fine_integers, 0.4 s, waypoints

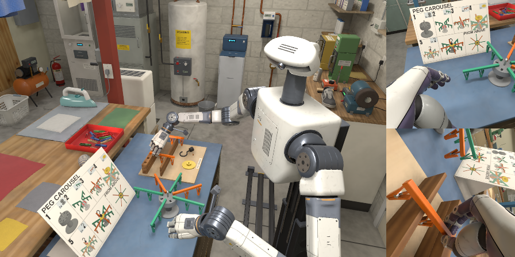R 490 -544 84, 42 -21 -88, 44 90 0, 6, tips 15 37 124, 24 58 125, 6 58 125, -10 40 64, -21 40 58. L 428 122 228, -18 -47 -87, -93 36 1, 96, tips 15 12 123, 21 -106 124, 4 -106 125, -13 -107 122, -28 -104 102. Base. Camera 559 777 1016, -18 -84 -51, -98 21 1
49045,-54414,8379,5934,25971,-1523,563,1500,3714,12427,2382,5799,12543,593,5753,12522,-1025,4016,6351,-2121,3972,5763,42776,12226,22827,15180,-22052,4016,9600,1502,1199,12308,2111,-10565,12424,400,-10620,12530,-1256,-10691,12154,-2816,-10437,10222,0,0,0

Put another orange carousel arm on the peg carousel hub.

49037,-54375,10923,5935,25966,-1520,0,1665,4985,12022,2265,5126,12349,575,5120,12256,-1019,4066,5934,-2064,3989,5483,42771,12236,22833,15179,-22053,4021,9600,1499,1195,12309,2111,-10563,12425,400,-10616,12531,-1257,-10692,12153,-2816,-10435,10223,0,-1,0
